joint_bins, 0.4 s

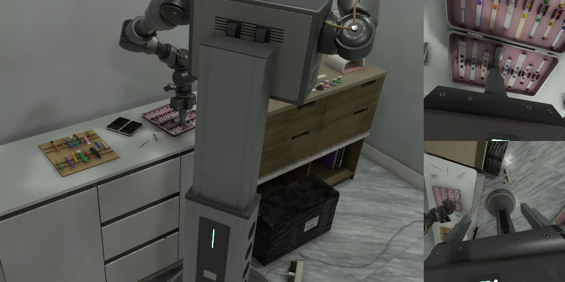R joints 140 -10 -132 102 -31 39 -156, 456 14 1272, 0 0 -100, 0 -100 0, 110. L joints 36 50 -75 85 -56 -28 -1, 387 398 796, 0 0 -100, 93 -37 0, 0. Torso joints 925. Base. Camera -1187 -377 1828, 78 31 -54, 41 -91 6

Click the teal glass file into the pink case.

128 128 128 127 128 128 128 255 113 169 130 169 137 130 125 32 128 128 128 128
